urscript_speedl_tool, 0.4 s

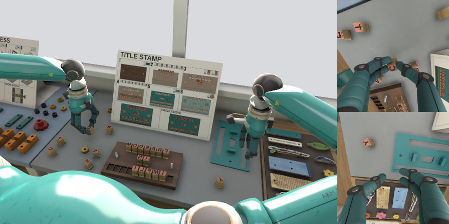R 257 547 496, 0 100 0, 10 0 99, 28, tips 0 -23 145, 12 22 147, -12 22 147. L -292 582 633, 0 100 -1, 57 1 82, 11, tips 0 15 145, 12 -11 146, -12 -15 147. Base. Camera 1451, 1 63 78, 100 -1 0

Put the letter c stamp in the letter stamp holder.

speedl(in_tool([0.000, 0.000, 0.000, 0.00, 0.00, 0.00]), a=5) # right
rq_move(198) # right
set_thumb([0.000, 0.000, 0.000]) # right
set_index([0.000, 0.000, 0.000]) # right
set_middle([0.000, 0.000, 0.000]) # right
speedl(in_tool([-0.221, -0.039, -0.070, 0.05, -0.27, -0.04]), a=5) # left
rq_move(231) # left
set_thumb([0.000, 0.003, 0.004]) # left
set_index([0.000, -0.003, 0.000]) # left
set_middle([0.000, -0.008, 0.003]) # left
set_base([0.000, 0.000, 0.000])
